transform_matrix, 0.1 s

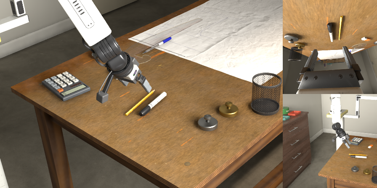R 540 274 118, -10 54 -84, -98 -18 0, 68. Camera 1405 -488 777, -64 57 -51, 70 71 -8
matrix: 0.150 -0.984 -0.099 0.540 -0.823 -0.180 0.539 0.274 -0.548 0.000 -0.837 0.118; gripper: 0.068

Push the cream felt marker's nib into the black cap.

done
